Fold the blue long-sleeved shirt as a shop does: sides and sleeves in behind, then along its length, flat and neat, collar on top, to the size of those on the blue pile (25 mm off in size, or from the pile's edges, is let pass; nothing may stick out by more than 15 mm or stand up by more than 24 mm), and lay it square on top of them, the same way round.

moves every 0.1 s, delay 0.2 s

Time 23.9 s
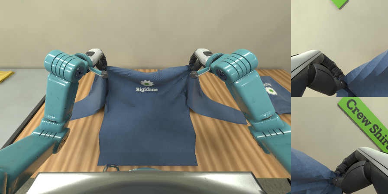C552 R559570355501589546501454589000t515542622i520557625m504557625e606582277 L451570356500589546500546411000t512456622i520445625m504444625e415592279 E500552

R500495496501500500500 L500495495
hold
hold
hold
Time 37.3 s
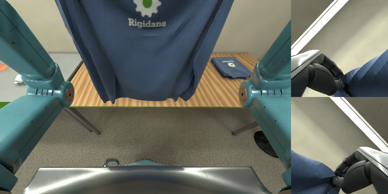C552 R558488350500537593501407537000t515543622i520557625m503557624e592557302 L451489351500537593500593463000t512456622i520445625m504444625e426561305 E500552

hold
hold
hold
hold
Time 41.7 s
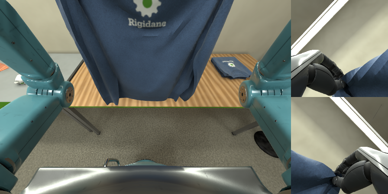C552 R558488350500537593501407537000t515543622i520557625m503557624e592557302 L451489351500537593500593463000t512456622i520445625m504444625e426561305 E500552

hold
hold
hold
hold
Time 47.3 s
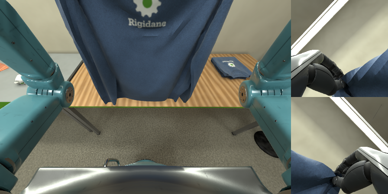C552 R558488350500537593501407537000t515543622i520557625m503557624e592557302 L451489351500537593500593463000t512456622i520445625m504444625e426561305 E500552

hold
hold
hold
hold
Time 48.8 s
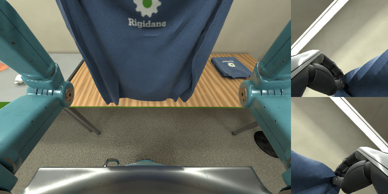C552 R558488350500537593501407537000t515543622i520557625m503557624e592557302 L451489351500537593500593463000t512456622i520445625m504444625e426561305 E500552

hold
hold
hold
hold
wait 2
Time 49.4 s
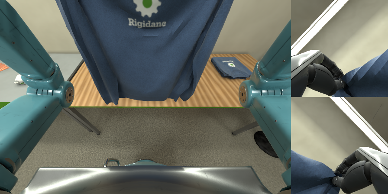C552 R558488350500537593501407537000t515543622i520557625m503557624e592557302 L451489351500537593500593463000t512456622i520445625m504444625e426561305 E500552

hold
hold
hold
hold
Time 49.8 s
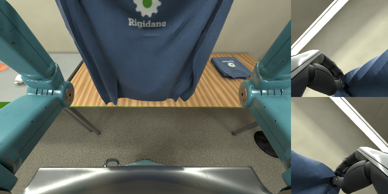C552 R558488350500537593501407537000t515543622i520557625m503557624e592557302 L451489351500537593500593463000t512456622i520445625m504444625e426561305 E500552

hold
hold
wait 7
R502500503 L503499501
R504500508 L506499502
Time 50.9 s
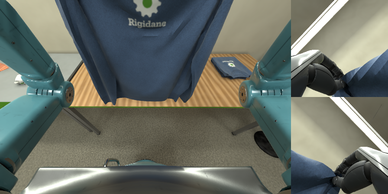C552 R558488350500537593501407537000t515543622i520557625m503557624e592557302 L451489351500537593500593463000t512456622i520445625m504444625e426561305 E500552

R507500514500501500500 L509500504e500496501
R509500518501502500500 L512500506e497495501
R511501522501502500500 L514500509e497493501
R513501526501502499500 L517500510499500500500e503494502
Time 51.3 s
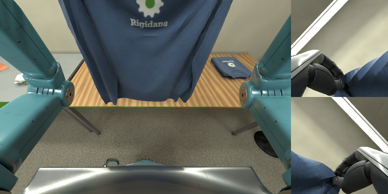C552 R560488354501537593501407537000t515543622i520557625m503557624e592558301 L453489352500537593500593463000t512456622i520445625m504444625e426560306 E500552

R515500528501502499500 L518501510e508495503
R515500528501502500500 L519500510e505493503
R515501527501502500500 L519501511500499500500e500491502
R514500527501502500500 L517500510e502491502
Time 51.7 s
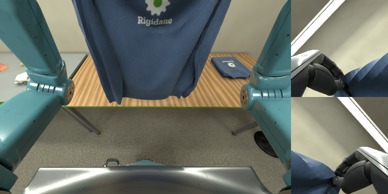C552 R566489365504536593501407536000t515543622i520557625m503557624e594559300 L461489357500538592500592462000t512456622i520445625m504444625e427558307 E500552

R514501527501502500500 L518500509e503491503
R514501528502502500500 L519500510e502489503
R514500528502502500500 L518500511500500500500e504489503
R514500527501502500500 L517500510e504489502
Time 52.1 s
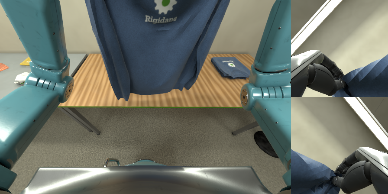C552 R572489377507535593502407535000t515543622i520557625m503557624e594559300 L468489361499539592500592461000t512456622i520445625m504444625e428554308 E500552

R514500527501502500500 L518500509499500499500e502487503
R514500527501503500500 L518500509e501484503
R513501528501503500500 L518500510e500484502
R513500528 L518500511500500500500e502484502
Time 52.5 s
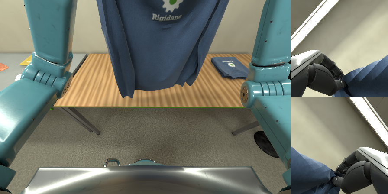C552 R579489391510534593504406534000t515543622i520557625m503557625e592556302 L477489366499540592501592460000t512456622i520445625m504444625e430548309 E500552

R514501527501502500500 L518500510e504484502
R515501527501502500500 L518501510e508489502
R514500528502502499500 L518500510500499500500
R514500528502502499500 L518500510
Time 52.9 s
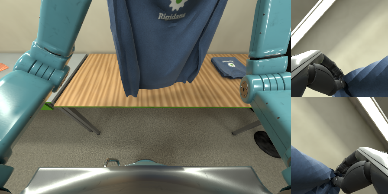C552 R584490401513534593505406533000t515543622i520557625m503557625e591553303 L484490370498540592501592460000t512456622i520445625m504444625e430543310 E500552

R514500527501502500500 L518500509
R514501526501502500500 L518500509
R512500524501502500500 L516500509499500500500
R510500520501502500500 L513500507
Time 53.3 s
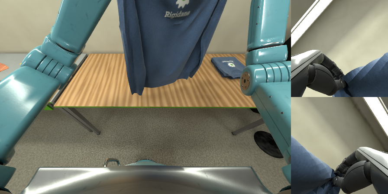C552 R591490413515532593505405532000t515543622i520557625m503557625e588547306 L491490374497540592502592460000t512456622i520445625m504444625e437541311 E500552

R507499514 L510500505
R505500510 L506500503
R503500505500501500500 L503499501
L501499500
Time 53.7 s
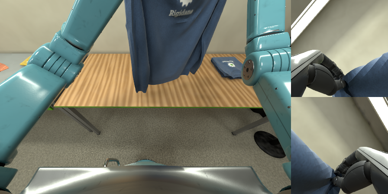C552 R595491421517531593506405531000t515543622i520557625m503557625e584538308 L497490377497541591502591459000t512456622i520445625m504444625e442539311 E500552

hold
hold
hold
hold
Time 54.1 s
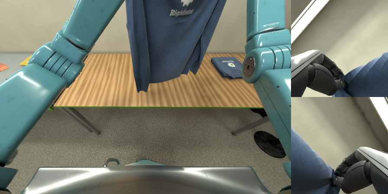C552 R595491422518531593506405531000t515543622i520557625m503557625e583536308 L497490378497541591502591459000t512456622i520445625m504444625e443539311 E500552

B501499501
B503497506
B505493514
B509488523
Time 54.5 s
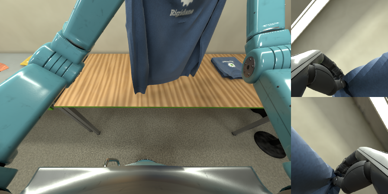C552 R595491422518531593506405531000t515543622i520557625m503557625e583536308 L497490378497541591502591459000t512456622i520445625m504444625e443539311 E500552

B512483532
B516478540
B519474547
B522471554
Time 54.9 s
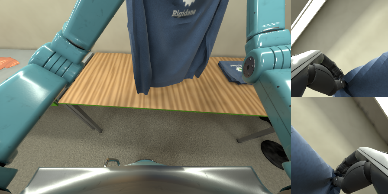C552 R595491422518531593506405531000t515543622i520557625m503557625e583536306 L497490378497541591501591459000t512456622i520445625m504444625e443539311 E500552

B524468560
B526466566
B529463571
B531461575
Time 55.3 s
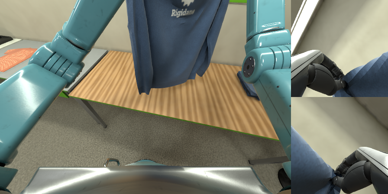C552 R595491422518531593506405531000t515543622i520557625m503557625e583536308 L497490378497541591501591459000t512456622i520445625m504444625e443539311 E500552

R500500501 B532460577
B532459579
B533459581
B533459581
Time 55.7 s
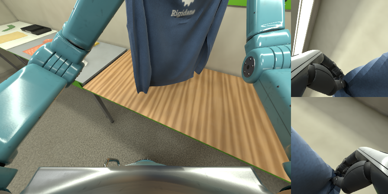C552 R595491422518531593506405531000t515543622i520557625m503556624e583536304 L497490378497541591501591459000t512456622i520445625m504444626e443539311 E500552

B533459579
B532460577
B530461574
B528463571
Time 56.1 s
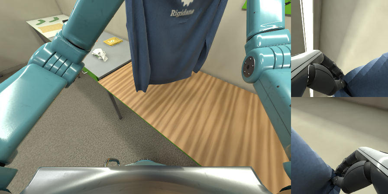C552 R595491422518531593506405531000t516543622i520557625m503556624e583536304 L497490378497541591501591459000t512456622i520445625m504444626e443539311 E500552

B526466566
B524469560
B522472554
B519475547
